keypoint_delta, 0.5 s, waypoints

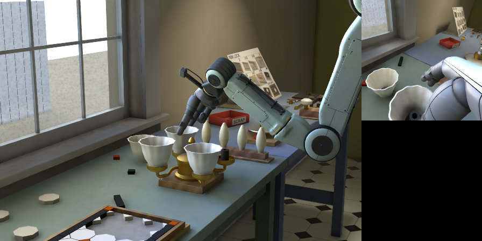R 12 419 1688, -48 87 10, 20 -1 98, 115, tips 19 -13 147, 31 125 149, 8 126 150, -13 48 79. Base. Camera 1377, 0 23 97, 100 0 0

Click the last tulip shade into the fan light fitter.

R513475497501500500502501500t500500500i500500500m500500500r500500499 B500500500
